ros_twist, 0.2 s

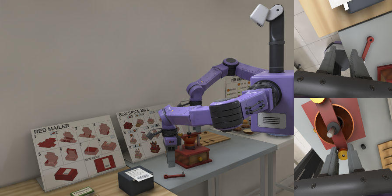R 439 25 171, 0 0 -100, 77 -64 0, 23. L 414 378 113, 0 0 -100, 60 -80 0, 34. Base. Camera -137 1360 568, 55 -82 -15, -84 -54 -7

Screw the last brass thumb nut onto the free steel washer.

right_twist: {linear: {x: 0.010, y: -0.013, z: 0.000}, angular: {x: -0.01, y: 0.01, z: -1.99}}
right_gripper: {position: 0.000}
left_twist: {linear: {x: 0.000, y: 0.000, z: 0.000}, angular: {x: 0.00, y: 0.00, z: 0.00}}
left_gripper: {position: 0.034}
cmd_vel: {linear: {x: 0.000, y: 0.000}, angular: {z: 0.00}}
